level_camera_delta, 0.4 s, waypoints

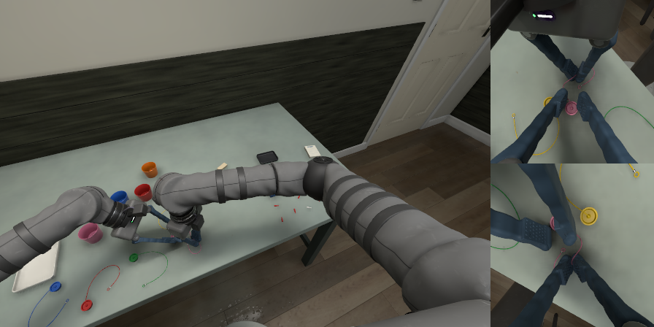R -158 632 280, 0 100 0, 34 0 94, 0. L -219 609 289, 64 76 7, -19 25 -95, 17. Camera 648, 0 72 69, 100 0 0

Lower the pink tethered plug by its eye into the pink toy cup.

R495471498499525506500 L459487458489456499515
